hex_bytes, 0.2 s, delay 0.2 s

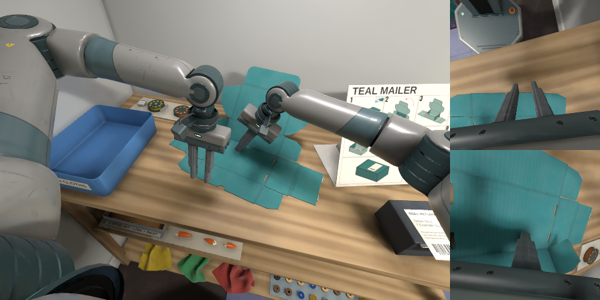R 56 510 534, -38 90 20, -80 -43 42, 0. L -65 455 360, -9 99 -11, -94 -5 34, 30. Base. Head 24 44. Camera 526, 1 70 71, 100 -1 0

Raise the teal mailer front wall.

800800800800800800FFF77D8359487F280380DC47800800800800800
